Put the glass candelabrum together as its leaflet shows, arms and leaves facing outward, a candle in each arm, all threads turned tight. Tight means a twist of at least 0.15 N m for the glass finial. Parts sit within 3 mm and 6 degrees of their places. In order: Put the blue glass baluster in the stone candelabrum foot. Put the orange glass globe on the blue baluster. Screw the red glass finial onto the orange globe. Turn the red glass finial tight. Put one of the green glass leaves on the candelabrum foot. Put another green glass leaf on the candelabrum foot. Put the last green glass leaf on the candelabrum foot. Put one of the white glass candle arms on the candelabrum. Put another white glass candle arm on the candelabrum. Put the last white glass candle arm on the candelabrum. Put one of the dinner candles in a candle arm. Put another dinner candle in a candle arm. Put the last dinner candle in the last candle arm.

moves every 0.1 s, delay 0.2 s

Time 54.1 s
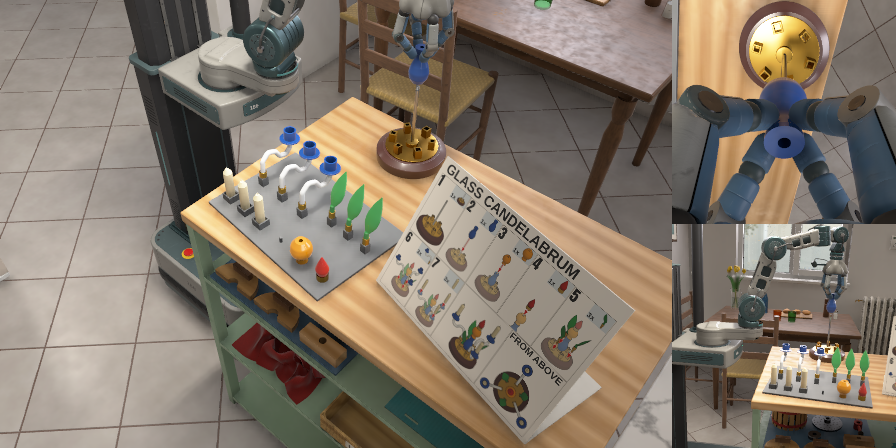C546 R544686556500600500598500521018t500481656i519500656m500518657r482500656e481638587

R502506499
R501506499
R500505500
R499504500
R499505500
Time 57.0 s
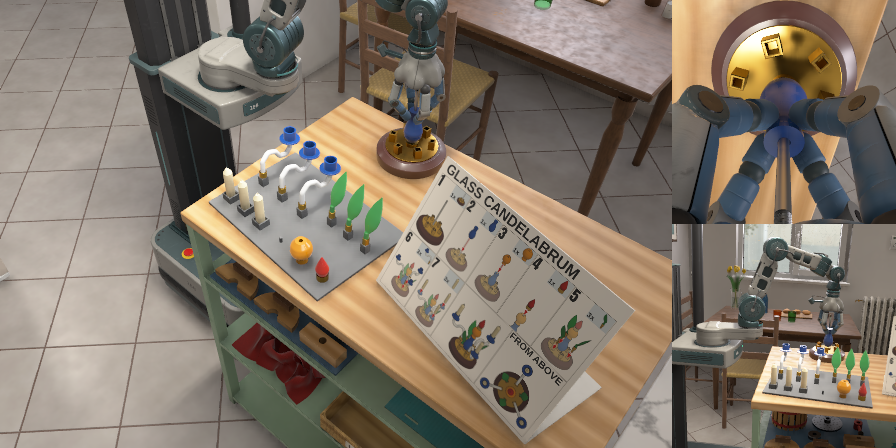C546 R544727556500600500598500521018t500481656i519500657m500518657r482500656e482638586

hold
R500502500t500510495i482499491m500482490r517499491
Rt500501500i501500500m500501500r499500500
Rt500498500i502500500m500502500r498500500
Rt500496500i504500500m500504500r496500500
Rt500489500i510500500m500511500r490500500
R500500500t500488500i511500500m500511500r489500500
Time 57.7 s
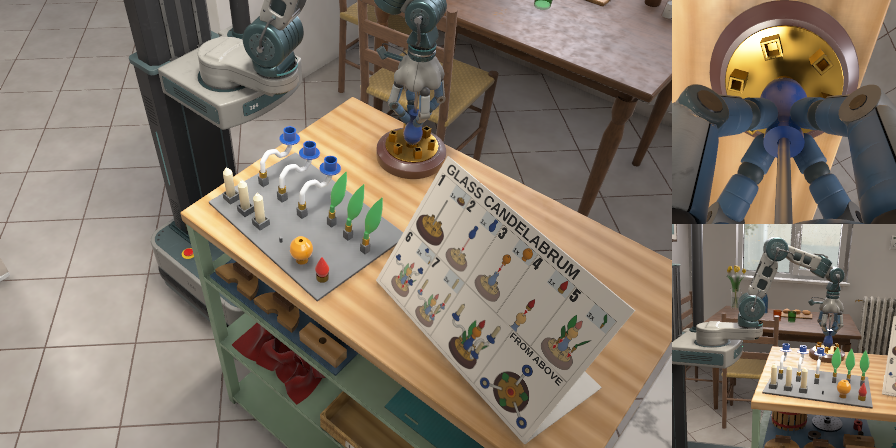C546 R544728556500600500598500521022t500479657i521500657m500521657r479500657e483638586

Rt500491501
Rt500497501r496500501
Ri501500501
hold
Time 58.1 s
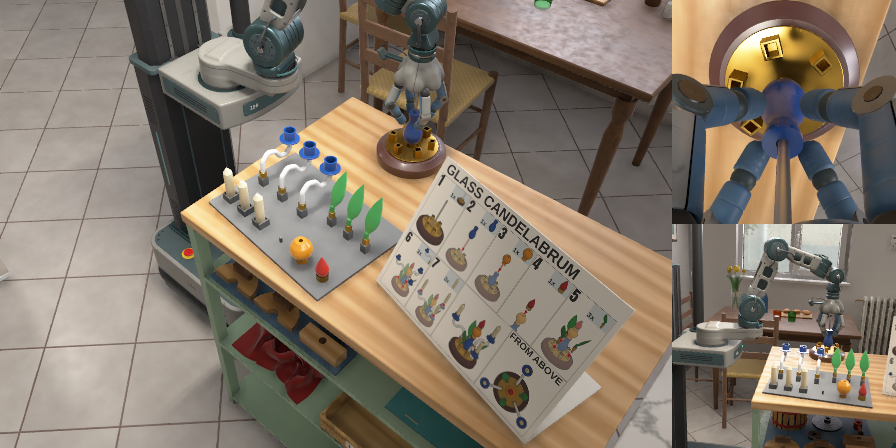C546 R544729556500600500598500521043t500468657i530500657m500530657r470500657e483639586

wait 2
R500492500
R500482500
R500469500
R499458499
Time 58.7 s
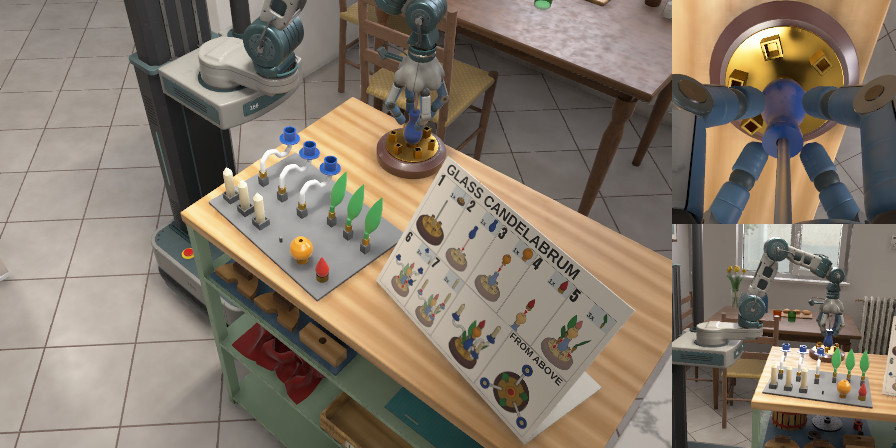C546 R544726556500600500598500521045t500468658i531500658m500532657r469500658e482638587

R498450497
R495449494t500494500i506500500m500506501r494500500
R486457484501500500500t500491500i509500500m500509501r491500500
R476469472
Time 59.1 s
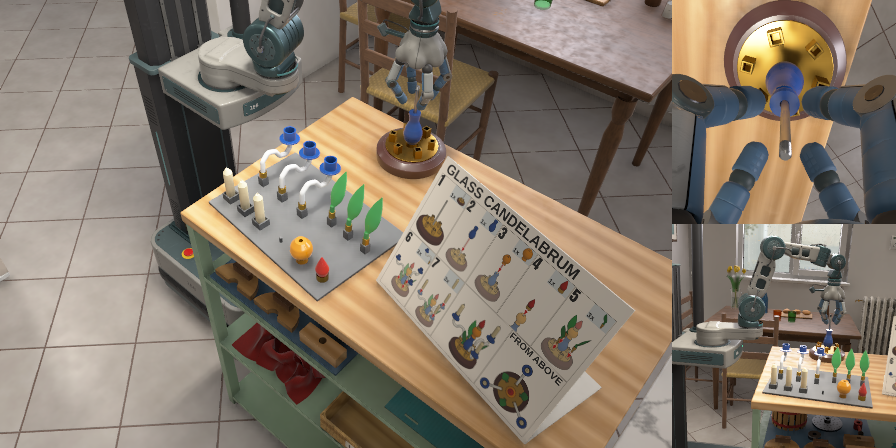C546 R543708555500600499598500521045t500468658i531500658m500532657r469500658e478637588

R469486462m500505500
R467501459500501500500
R466511458
R466513458
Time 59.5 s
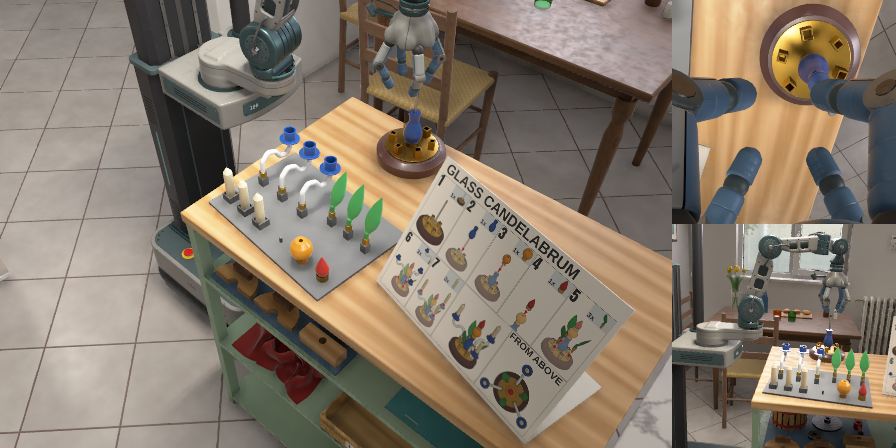C546 R533698543500600500598500521062t500459658i540500658m500540658r460500658e472636582

R467515458500501500500
R468516458
R468518459
R469518459
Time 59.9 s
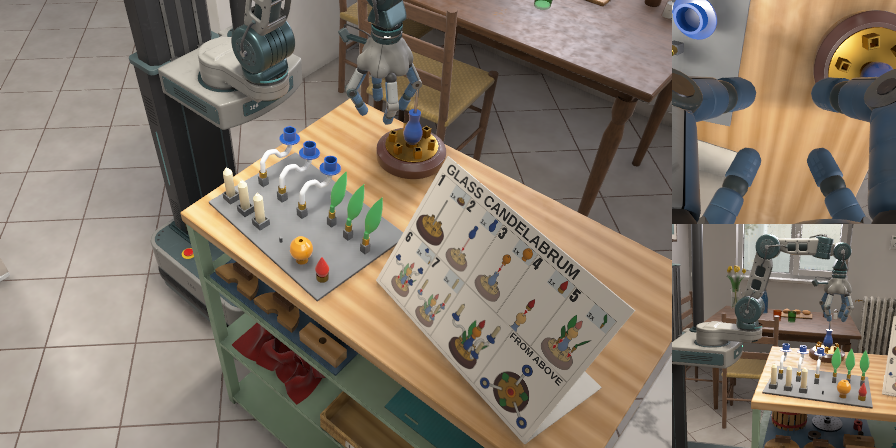C546 R521703528501600500598499520062t500459658i540500658m500540658r460500658e468636577

R469518458
R469518458
R469519459
R470519459
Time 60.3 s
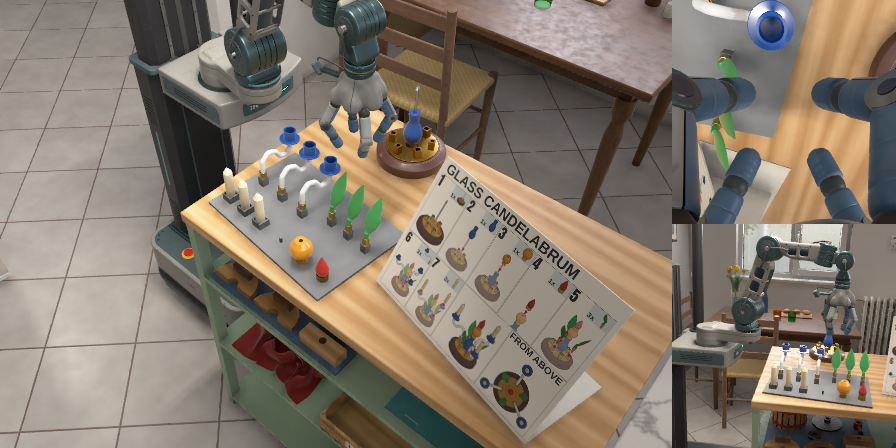C546 R507710510501600501598499519062t500459658i540500658m500541658r460500658e464638567

R471520458
R471520458
R471521459
R471521460499499500500
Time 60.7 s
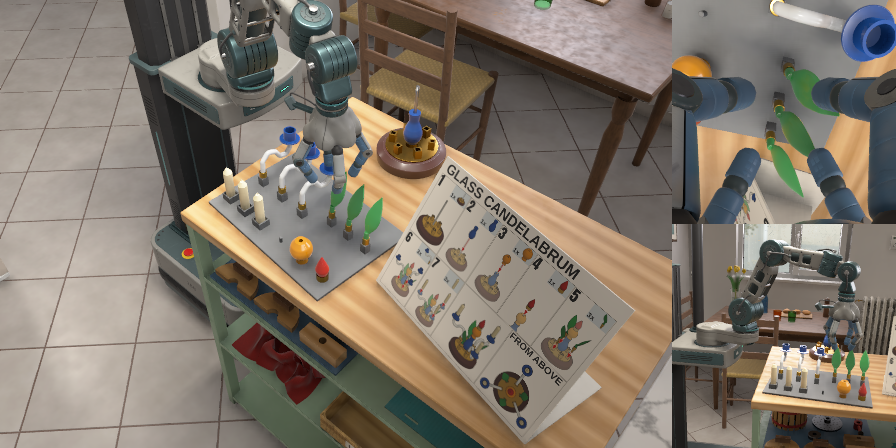C546 R494719492501600501598499519062t500459658i540500658m500541658r460500658e461642555

R475524463
R480526470499499500500
R489523483
R497517495
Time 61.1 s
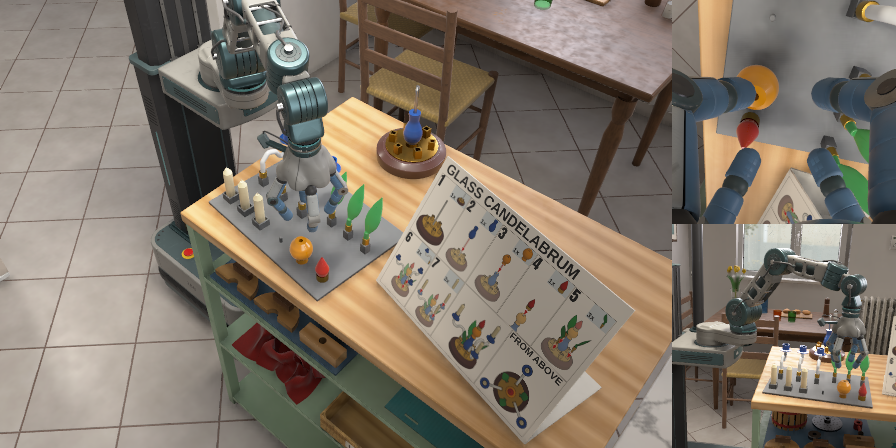C546 R482728475500600501598499520062t500459658i540500658m500541658r460500658e457649541

R501509500
R501503501
hold
hold
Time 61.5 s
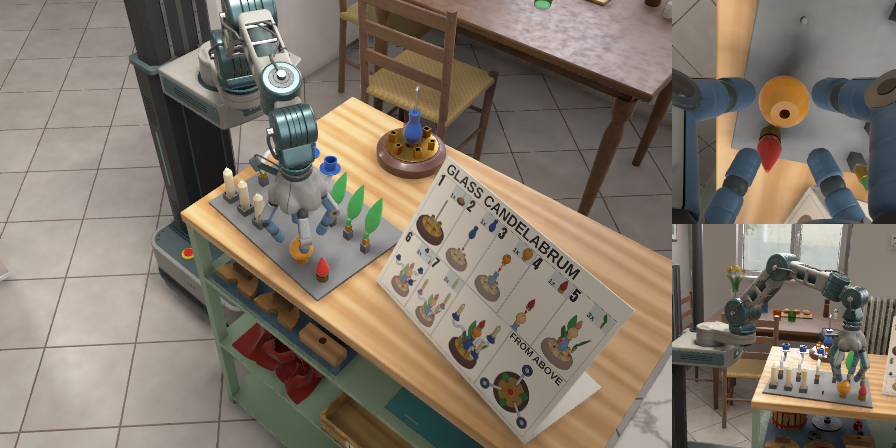C546 R480736471500600500598500521062t500459658i540500658m500541658r460500658e457652537

hold
R500506500
R499513501
R500520501
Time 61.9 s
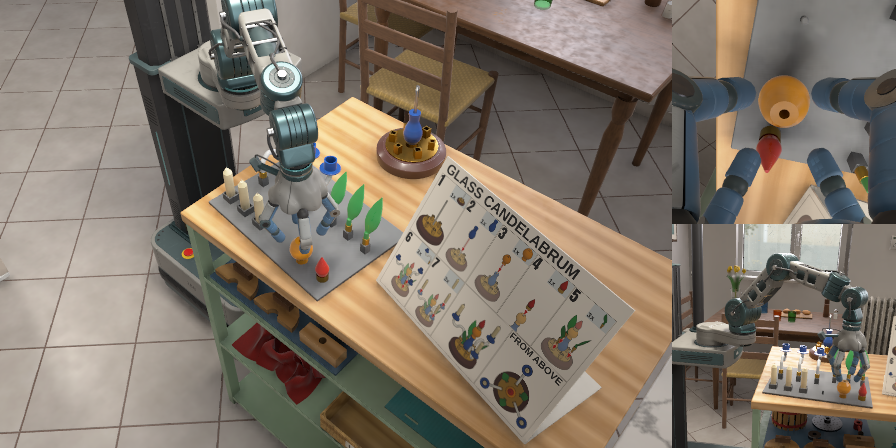C546 R480736471500600500598500521062t500459658i540500658m500541658r460500658e457652537

R500523500
R500521500
R500515500
hold
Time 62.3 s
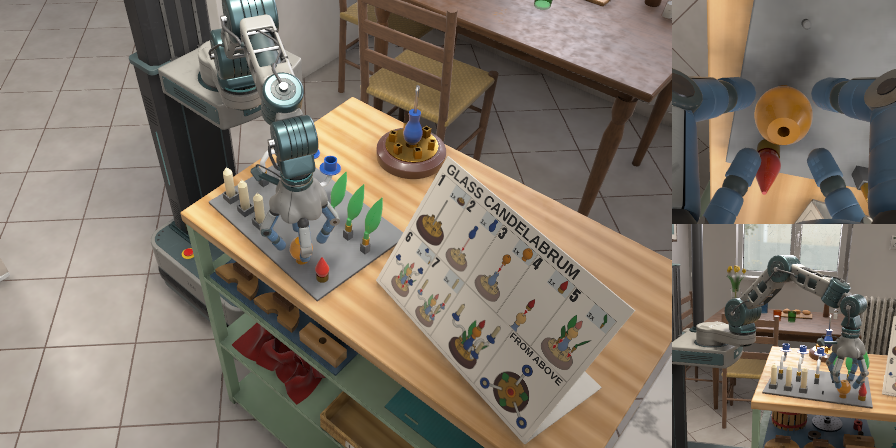C546 R480743471500600500598500521062t500459658i540500658m500541658r460500658e457654536

R500502500
hold
Rt500505500i494500500m500494500r506500500
hold
Rt500505500i494500500
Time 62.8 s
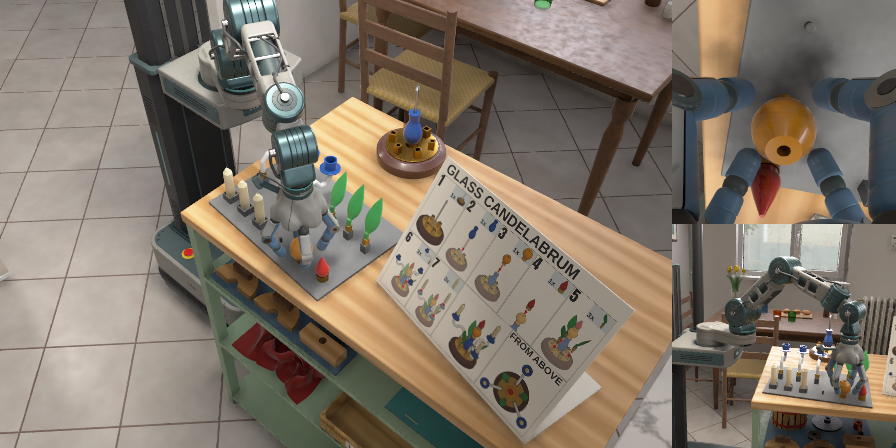C546 R480747471500600500598500521062t500459658i540500658m500540658r460500658e458655535

Rt500505500i495500500m500495500r505500500
Rt500508498i487500496m500488496r513500496
Rt500503500i498500500m500497500r502500500
Rt500507497i488500495m500490496r511500496
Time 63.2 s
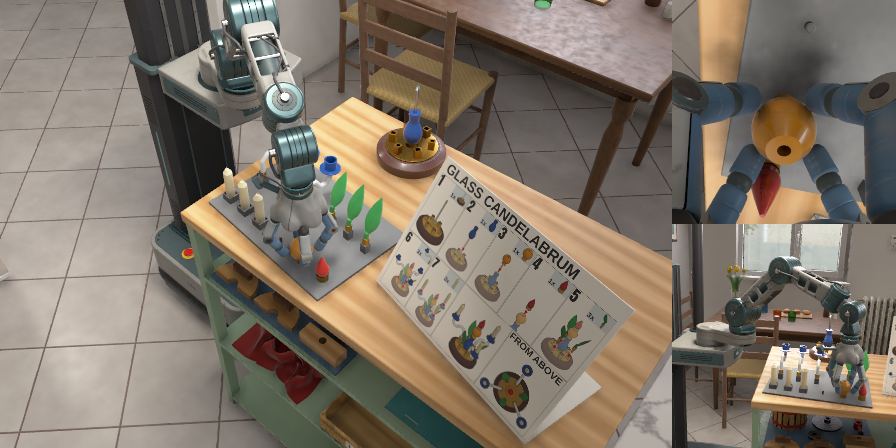C546 R479747471500600500598500521051t500465658i534500658m500535658r466500658e458655535

Rt500512495i479500491m500481492r519500492
Rt500513495r520500492
Rt500510496i482500493m500483493r518500493
Rt500510496i481500492m500483493r518500492
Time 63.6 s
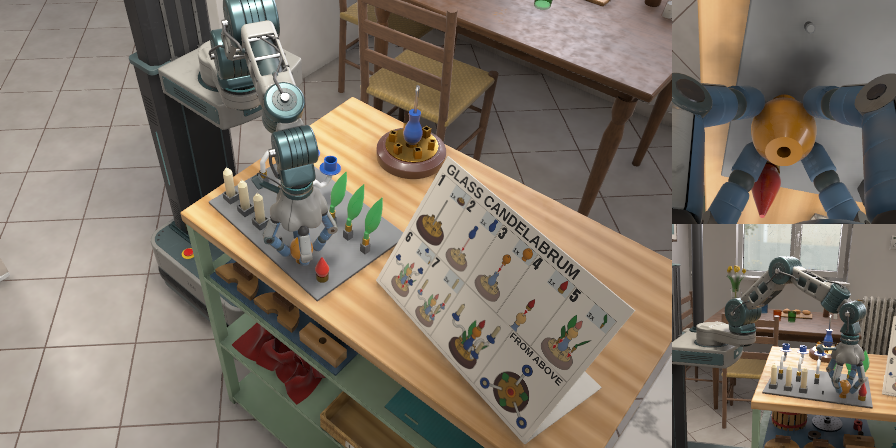C546 R479747471500600500598500521044t500468657i532500657m500531657r469500657e458655535

hold
Rt500511496m500482493r519500492
Rt500512496i479500491m500480492r520500492
R500495500t500513495i477500490m500479491r522500490
R500487500
R501479502i478500490r521500490
R503472505i478500491r521500491
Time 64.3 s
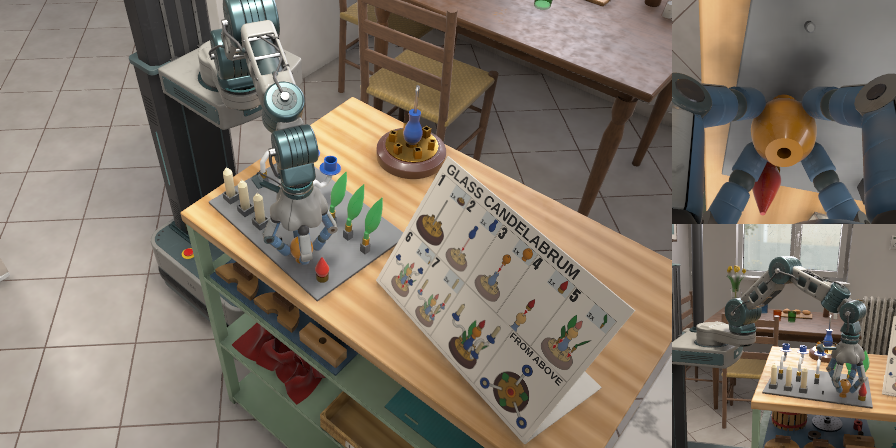C546 R480745471500600500598500521043t500469656i531500657m500531657r469500657e457654535

R508468511
R513466518501501500500
R518466525
R522465530500502501500
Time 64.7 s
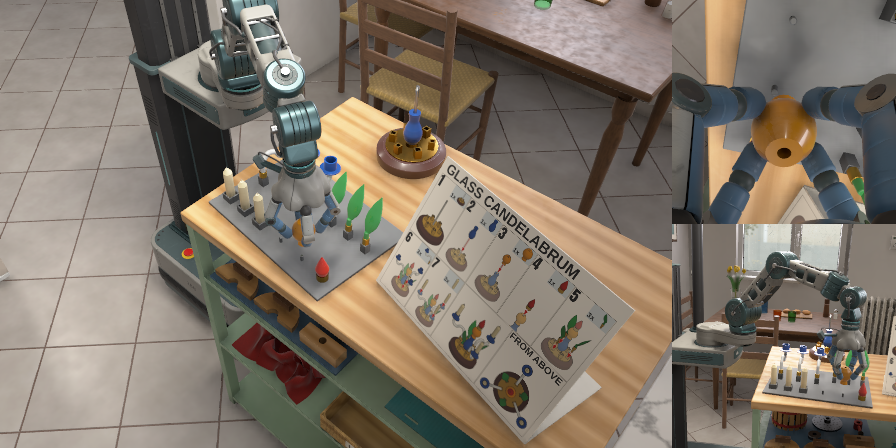C546 R482734474501600500598499521043t500469656i531500657m500531657r469500657e457651539

R526465535
R528467537501502500500
R528470538
R528472539501501500500
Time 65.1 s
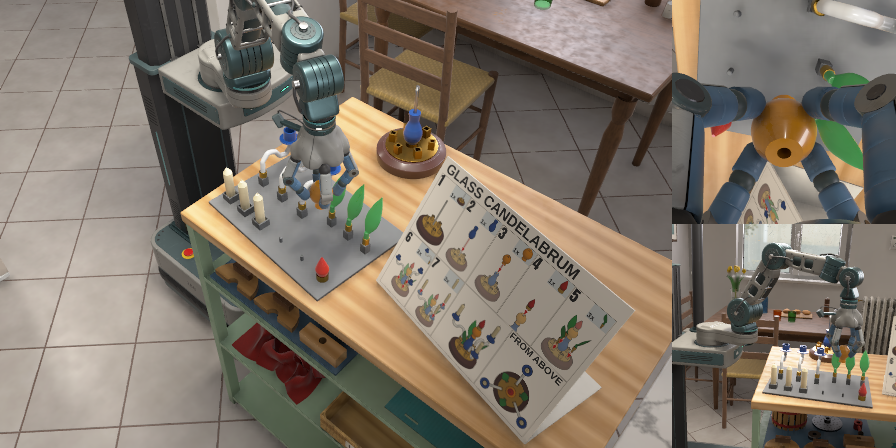C546 R492720488500600499598500518043t500469656i531500657m500531657r469500657e460644550

R530474541
R531475541500501500500
R531478541
R531480542501501500500
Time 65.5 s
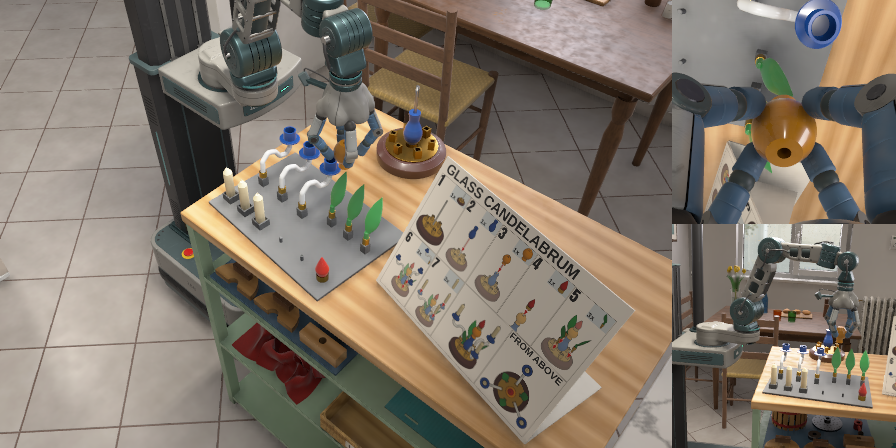C546 R504708504500600500599500517043t500469656i531500657m500531657r469500657e463639563

R531481543
R532483543
R532486543
R533487543500499500500e515499521
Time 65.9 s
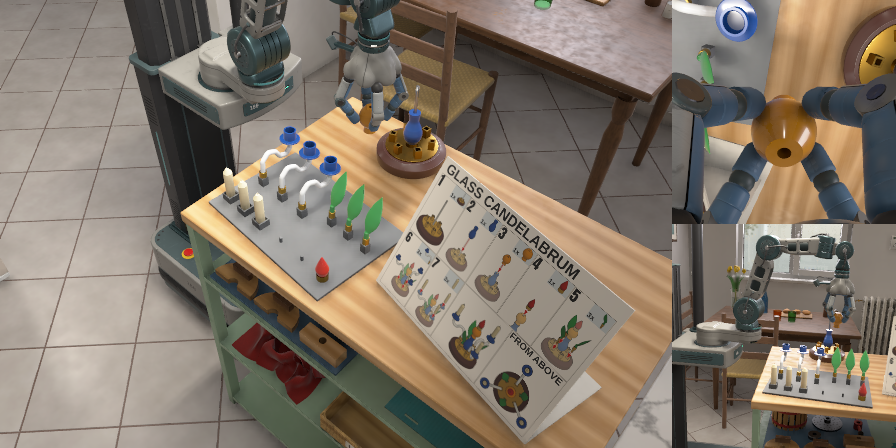C546 R517700522500600500599500515043t500469656i531500657m500531657r469500657e466637573

R533488543
R534489544500498500500
R532492542500497500500
R530494538500497500500
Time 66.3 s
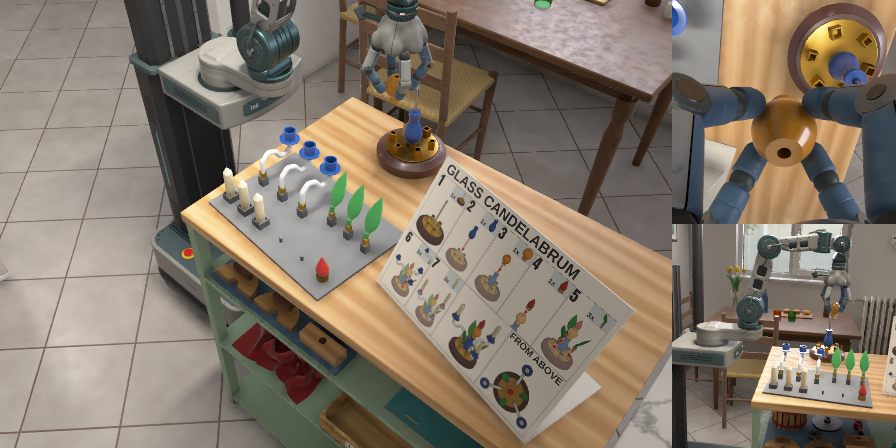C546 R531694541500600500599500516043t500469656i531500657m500531657r469500657e472636582

R524499530500497500500
R514506518
R505508507
R501505502
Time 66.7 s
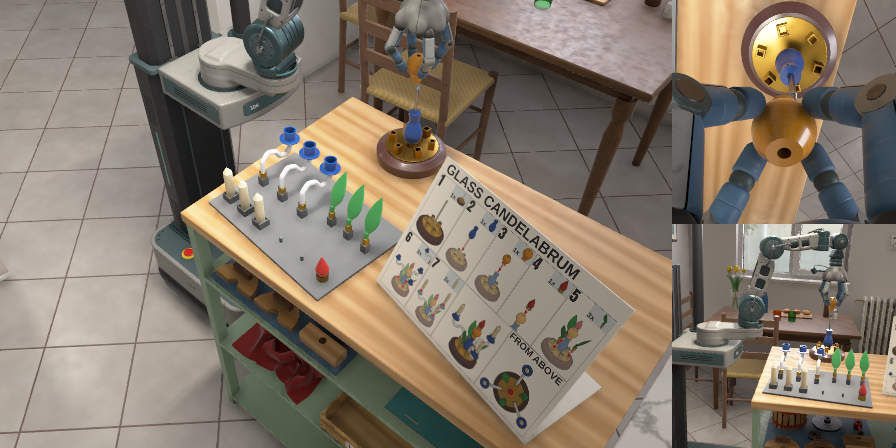C546 R543693555500600500598500521043t500469656i531500657m500531657r469500657e478637587

hold
hold
Rt500512496
hold
hold
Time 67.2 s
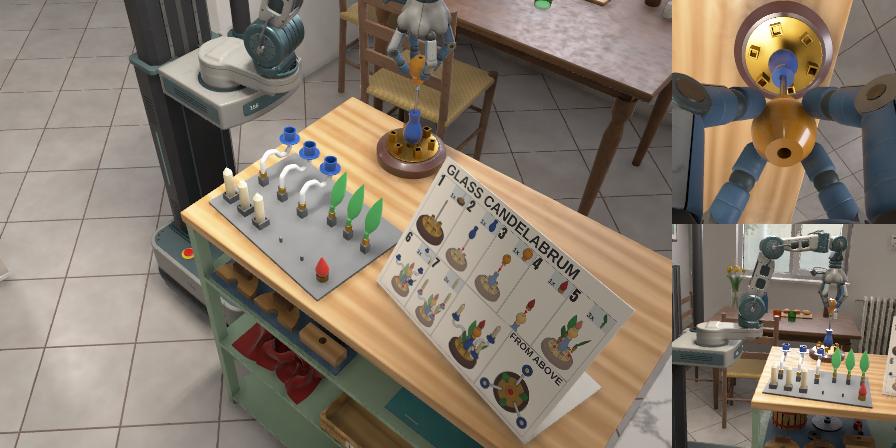C546 R543695556500600500598500521043t500469656i531500657m500531657r469500657e479637588

R501502499
R501505499t500511496i479500491m500480492r520500491
R501506499
R500505500
R500505500
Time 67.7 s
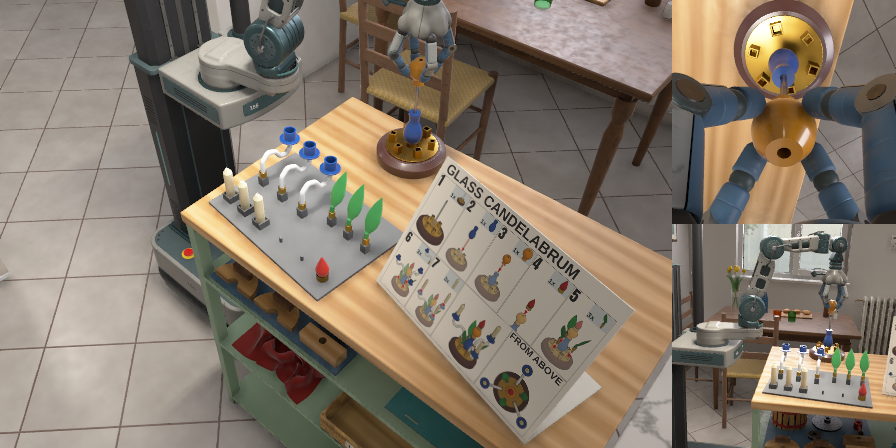C546 R544696556500600500598500521043t500468656i531500657m500531657r469500657e479637588

R500505500
R499505500
R499505500
R499503500
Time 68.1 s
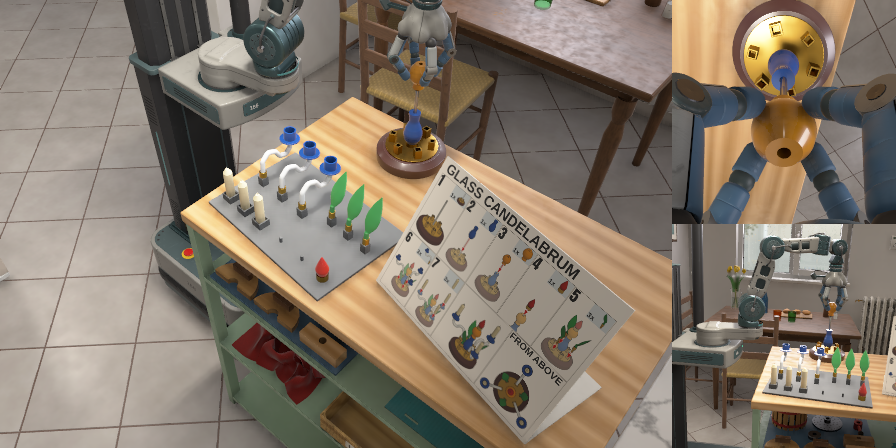C546 R544699556500600500598500521043t500468656i531500657m500531657r469500657e479637588

R500501500
hold
hold
R500506500
R499514500
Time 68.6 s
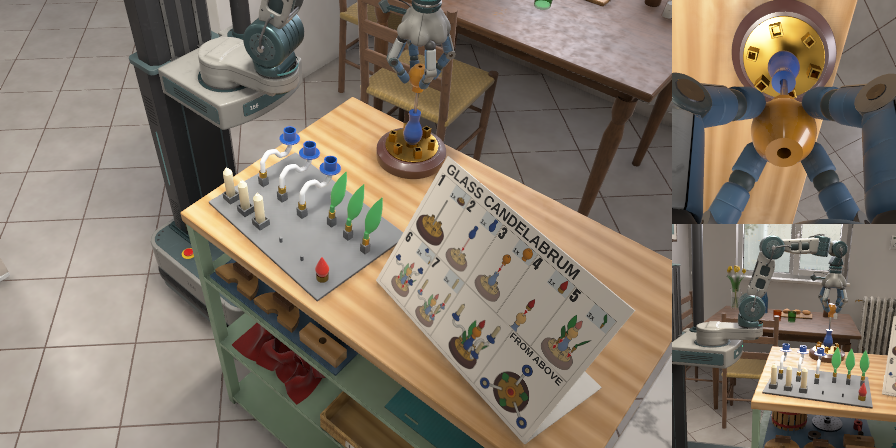C546 R544700556500600500598500521043t500468656i531500657m500531657r469500657e479637588

R499523500
R499527500
R500525500
R500518500
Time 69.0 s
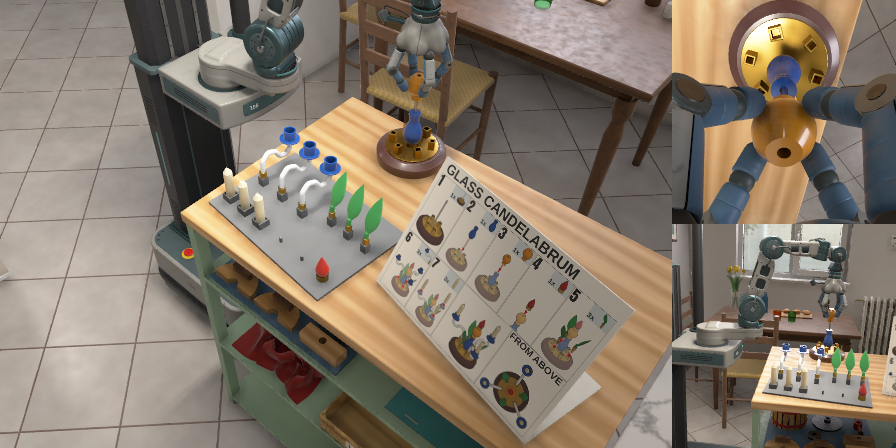C546 R544707556500600500598500521043t500468656i531500657m500531657r469500657e479637588

R500513500
R500510500
hold
R500501500
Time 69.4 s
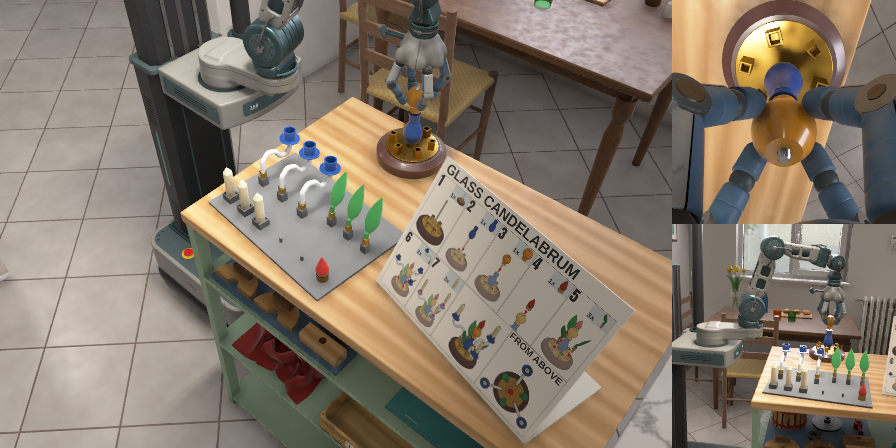C546 R544715556500600500598500521043t500468656i531500657m500531657r469500657e480637588

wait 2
Rt500506498i489500496m500490496r510500496
Rt500499500i500500499m500499500r501500500
Rt500498500i502500500m500502500r498500500
Rt500496500i504500500m500504500r496500500
Rt500493500i507500500m500508500r492500500
Rt500492500i507500500m500508500r492500500
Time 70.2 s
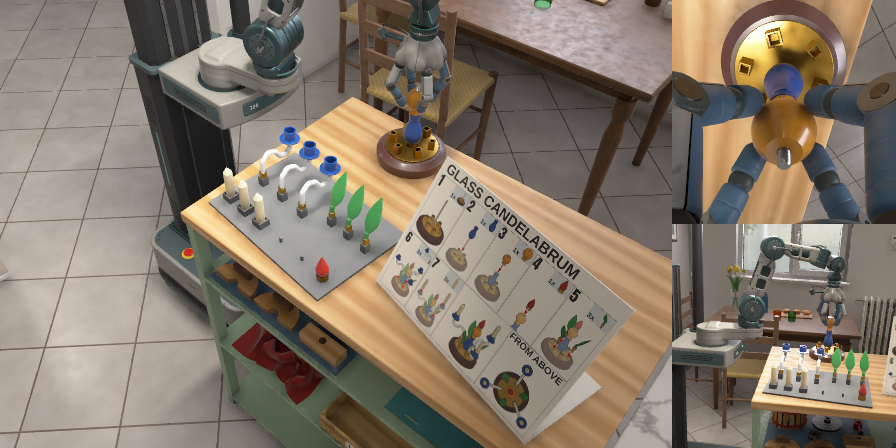C546 R544716556500600500598500521048t500466657i534500657m500533657r467500657e480637587

Rt500496500r495500500
hold
Rt500501500
hold
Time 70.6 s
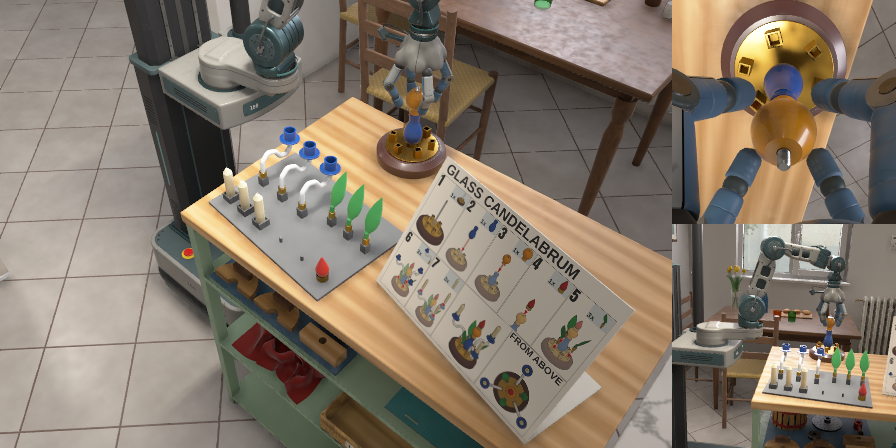C546 R544716556500600500598500521062t500460657i541500657m500541657r460500657e480637587

hold
R499492500
R499482499
R499467498
R498459495t500504500i495500500m500495500r505500500
R490463482501499501500t500510500i489500500m500489500r510500500
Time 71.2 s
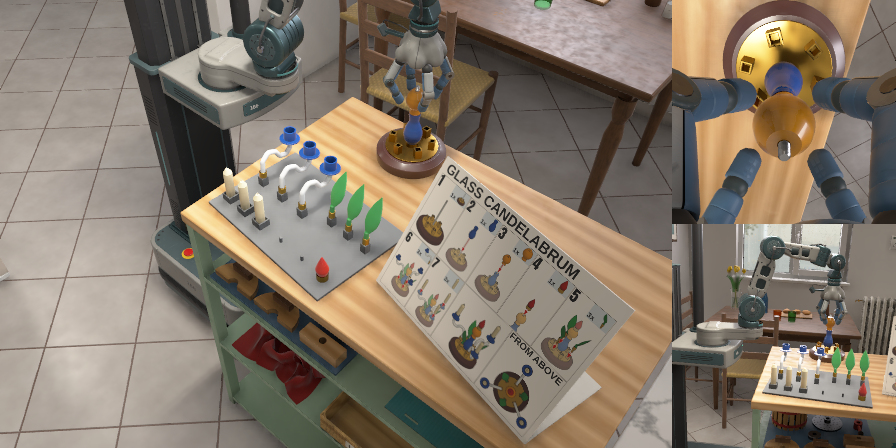C546 R544712556501600500598500521062t500460657i541500657m500541657r460500657e479637588

R480475467501498501500t500507501i492500501m500492501r507500501
R474493455500497500500t500506499i488500497m500488497r512500497
R472506452500497500500t500502500i496500500m500497500r503500500
R472513452t500509497i486500495m500486495r514500495
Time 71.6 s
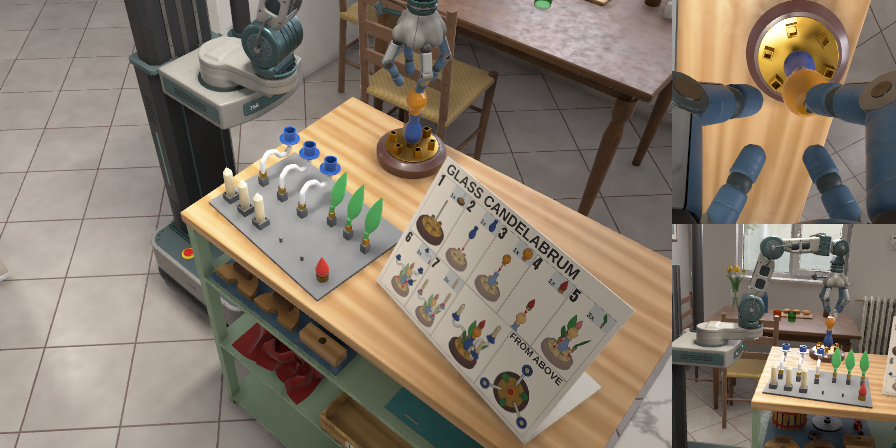C546 R539698549500600500598500522047t500467657i533500657m500533657r467500657e477637585

R473515452500498500500t500519491i472500486m500473486r527500486
R473516453500497500500t500503499i494500498m500494498r506500498
R473516453500497500500t500494503i510500504m500510504r490500504
R473517452499497500500
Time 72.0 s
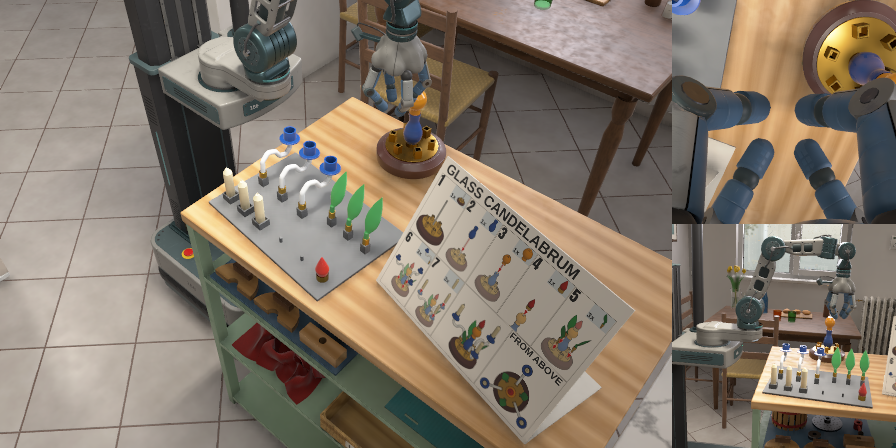C546 R528702528500600501597500526024t500477654i520500653m500520653r480500653e473638575

R473518453499497500500
R474518453499497500500t500498501m500505502r495500502
R475518453500497500500
R475519453500496500500
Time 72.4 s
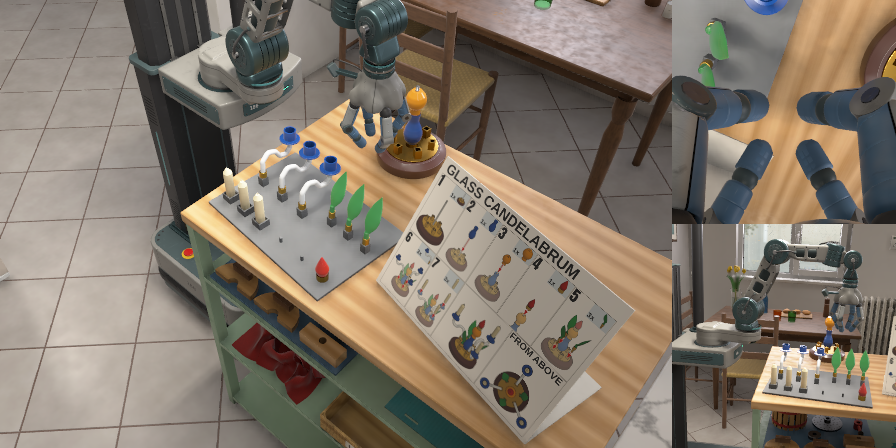C546 R516709508500600501595500530038t500471657i528500657m500528656r472500656e470641564

R475519453499496500500
R475519453499496500500
R475520453499496500500
R475521453499496500500
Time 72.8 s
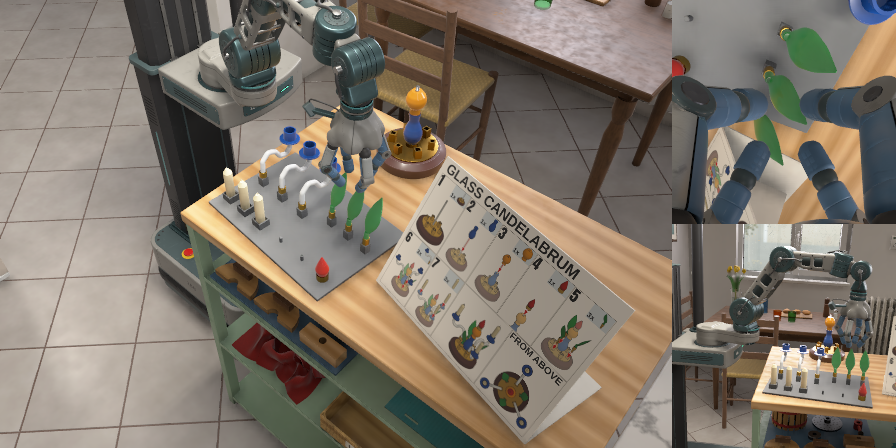C546 R505717488500600501593500536040t500471657i529500657m500530657r471500657e468647549

R477521454499495499500
R480523458499495499500
R483526465499496500500
R490524480
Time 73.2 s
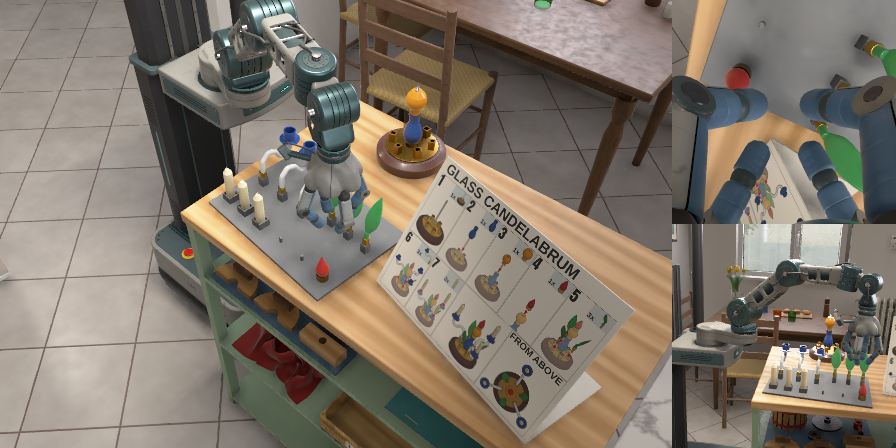C546 R495726469500600501591500542040t500471657i529500657m500530657r471500657e465659534

R497519493499499500500
R501510500
R501503500
hold
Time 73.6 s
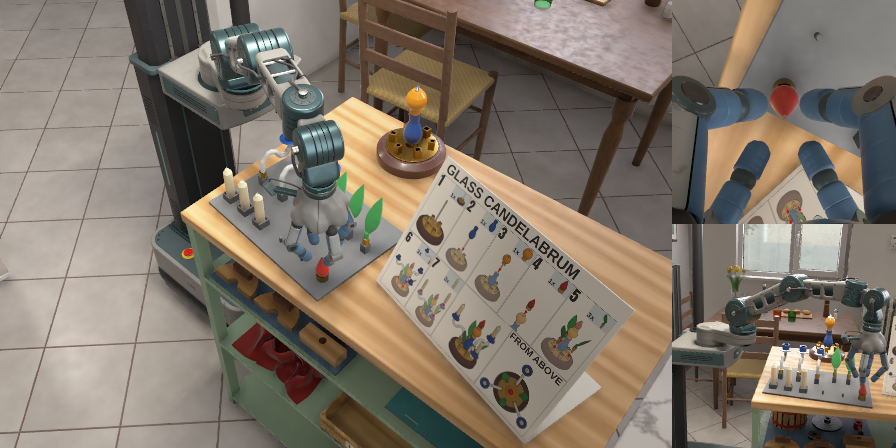C546 R490736459500600501589500545040t500471657i529500657m500530657r471500657e464670526

hold
hold
R501506500
R501512500
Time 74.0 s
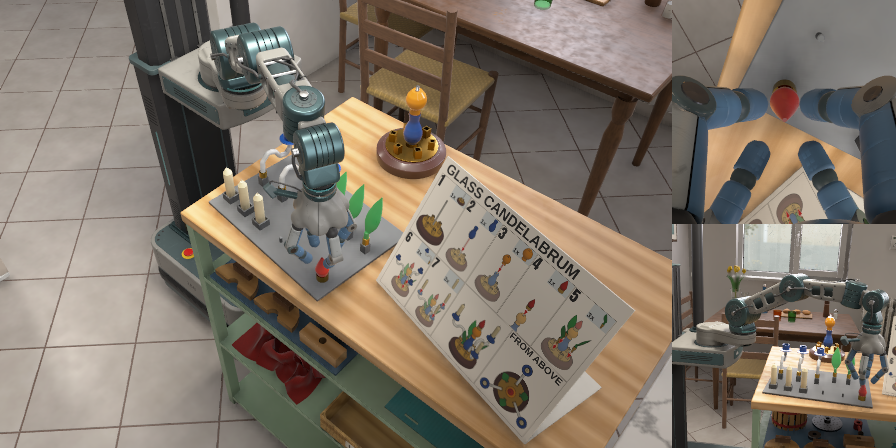C546 R490737459500600500589500545040t500471657i529500657m500530657r471500657e464669526

R500518500
R500522500
R500524500
R500523501
